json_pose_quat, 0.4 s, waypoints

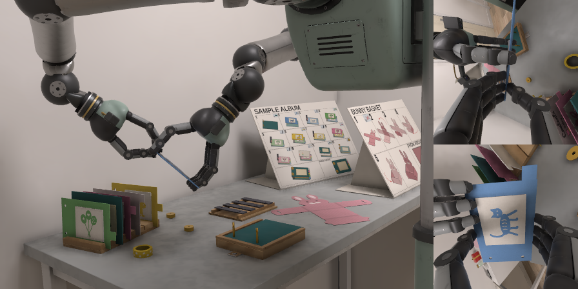R 426 122 191, 40 58 -71, -40 -58 -71, 97, tips 0 -61 145, 23 53 146, 0 53 147, -23 53 147. L 496 125 225, -46 -64 -62, 35 51 -78, 0, tips 0 9 145, 23 -6 146, 0 -6 146, -23 -6 146. Base. Camera -289 830 376, 64 -76 -14, -77 -64 -4
{"right": {"position": [0.426, 0.122, 0.191], "rotation": [0.365, -0.882, 0.275, -0.113], "gripper": 0.097, "thumb": [0.000, -0.061, 0.145], "index": [0.023, 0.053, 0.146], "middle": [0.000, 0.053, 0.147], "ring": [-0.023, 0.053, 0.147]}, "left": {"position": [0.496, 0.125, 0.225], "rotation": [0.136, -0.268, -0.859, 0.414], "gripper": 0.000, "thumb": [0.000, 0.009, 0.145], "index": [0.023, -0.006, 0.146], "middle": [0.000, -0.006, 0.146], "ring": [-0.023, -0.006, 0.146]}, "base": [0.000, 0.000, 0.000]}

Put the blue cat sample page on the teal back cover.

{"right": {"position": [0.425, 0.121, 0.191], "gripper": 0.082, "thumb": [0.000, -0.050, 0.146], "index": [0.023, 0.047, 0.147], "middle": [0.000, 0.048, 0.147], "ring": [-0.023, 0.048, 0.147]}, "left": {"position": [0.502, 0.135, 0.233], "rotation": [0.133, -0.271, -0.860, 0.412], "gripper": 0.004, "thumb": [0.000, 0.013, 0.145], "index": [0.023, -0.010, 0.147], "middle": [0.000, -0.011, 0.147], "ring": [-0.023, -0.011, 0.147]}}
